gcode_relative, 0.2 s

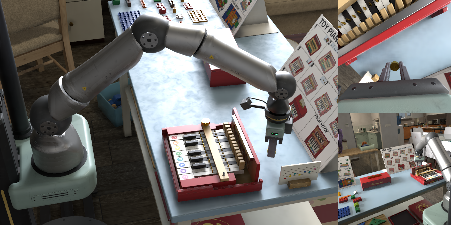R 638 -166 42, 1 0 -100, 43 90 0, 25. Base. Camera 122 -1170 1059, 17 76 -63, 98 -22 -1

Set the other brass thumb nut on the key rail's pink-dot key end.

G91 G1 X-5.5 Y-3.0 Z41.3 A0.0 B-0.1 C5.5 S0.3
